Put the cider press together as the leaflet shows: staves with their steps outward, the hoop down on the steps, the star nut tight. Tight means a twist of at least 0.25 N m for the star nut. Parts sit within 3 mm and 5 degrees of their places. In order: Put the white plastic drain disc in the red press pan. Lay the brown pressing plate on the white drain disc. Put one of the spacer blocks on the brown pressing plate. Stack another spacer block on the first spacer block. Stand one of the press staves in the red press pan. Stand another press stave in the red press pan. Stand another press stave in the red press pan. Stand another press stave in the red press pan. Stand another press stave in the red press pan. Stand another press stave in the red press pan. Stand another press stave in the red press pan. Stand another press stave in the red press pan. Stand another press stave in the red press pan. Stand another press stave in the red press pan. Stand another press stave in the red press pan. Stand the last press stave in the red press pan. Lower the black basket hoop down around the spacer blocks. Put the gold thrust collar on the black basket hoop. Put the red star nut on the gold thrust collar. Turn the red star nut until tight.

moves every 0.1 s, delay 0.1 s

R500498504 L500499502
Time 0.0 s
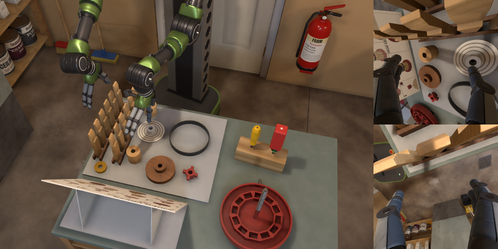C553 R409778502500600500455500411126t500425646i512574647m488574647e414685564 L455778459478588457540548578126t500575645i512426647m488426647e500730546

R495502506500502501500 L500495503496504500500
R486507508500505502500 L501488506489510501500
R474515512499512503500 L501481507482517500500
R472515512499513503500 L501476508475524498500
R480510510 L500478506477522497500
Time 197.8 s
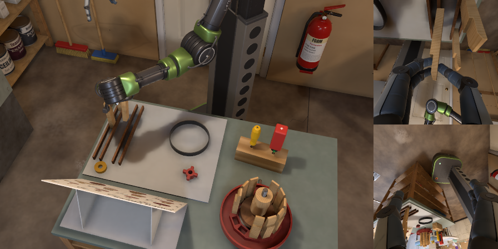C553 R401752608529595489567488573126t500425646i512574647m488574647e478724617 L443761484525582552407506536006t500511645i512487646m488488647e518718501

L567505464471516502500
L564504461469519501500
L561503457469521499500
L558502454469524496500
L555500452470525493500
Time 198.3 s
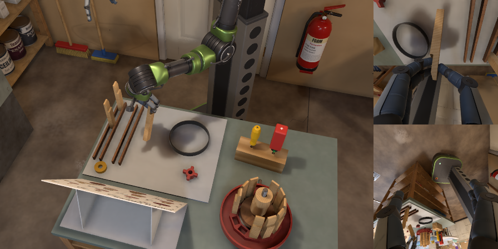C553 R401752608529595489567488573126t500425646i512574647m488574647e478724617 L471763467529595506417522552006t500511645i512487646m488488647e534723511

L552499450472527491500
L549498449474529488500
L546497447477530485500
L544496446480531482500
L542495444484531480500
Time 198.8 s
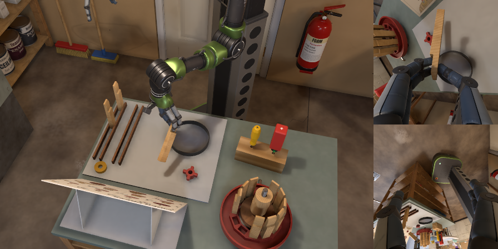C553 R401752608529595489567488573126t500425646i512574647m488574647e478724617 L494762442535582454452557566006t500511645i512487646m488488647e541724517

L541494444488531477500
L541493443492530475500
L540493442496529474500
L540492440501528473500
L540491439505527472500
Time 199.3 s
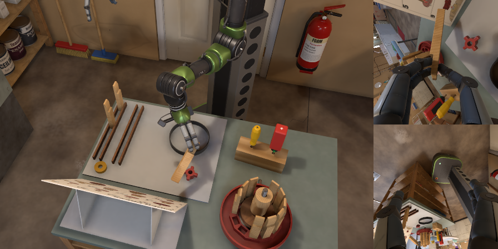C553 R401752608529595489567488573126t500425646i512574647m488574647e478724617 L511759417534564431505572569006t500511645i512487646m488488647e540724513

L540490437508525471500
L541489436511522471500
L541489435514519472500
L541489435517517473500
L540491435519514475500
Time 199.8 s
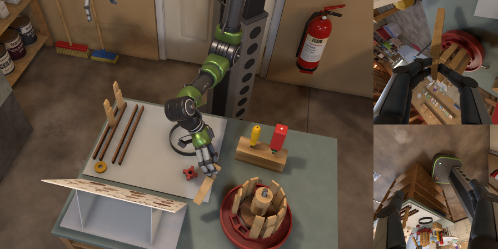C553 R401752608529595489567488573126t500425646i512574647m488574647e478724617 L526755392536561429549552570006t500511645i512487646m488488647e534719495

L539494437519512477500
L535498441518509480500t500490496i500509496
L530504447516508483500
L524508459513506487500
L518510474510504490500
